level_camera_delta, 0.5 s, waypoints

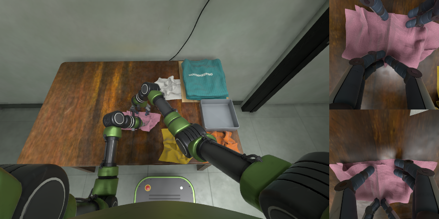R -145 837 457, -1 100 -5, 100 1 0, 41, tips 0 -29 145, 12 30 147, -12 28 146. L -165 817 361, -5 95 31, 100 5 1, 0, tips 0 11 146, 12 -6 147, -12 -6 147. Base. Head 0 60. Camera 859, 0 87 50, 100 0 0

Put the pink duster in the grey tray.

R500507498501500497499t500500500i500498499m500501500 L500500500t500491497i500506498m500506498 B500500500 E501500
